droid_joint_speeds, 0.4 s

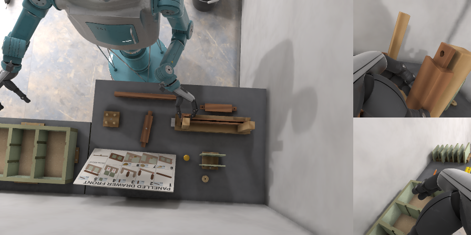R joints 38 39 -3 141 16 -115 113, 486 -339 1165, 78 29 -55, 26 -96 -13, 96, tips 15 -12 123, 21 106 124, 4 106 125. L joints -3 13 -10 128 -44 -74 124, 470 338 955, 88 2 -47, 1 -100 -3, 33, tips 15 -22 124, 24 -70 125, 6 -71 126. Torso joints 329. Base. Camera 637 298 2244, -12 0 -99, -5 100 0

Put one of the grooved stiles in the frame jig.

[0.00, 0.00, 0.00, 0.00, 0.00, 0.00, 0.00, 0.00, 0.000, 0.000, 0.000, 0.000, 0.000, 0.000, 0.000, 0.000, 0.000, 0.00, 0.00, 0.00, 0.00, 0.00, 0.00, 0.00, 0.57, -0.004, 0.075, 0.018, 0.003, -0.033, 0.005, 0.001, -0.057, 0.018, 0.000, 0.000, 0.000, 0.000]
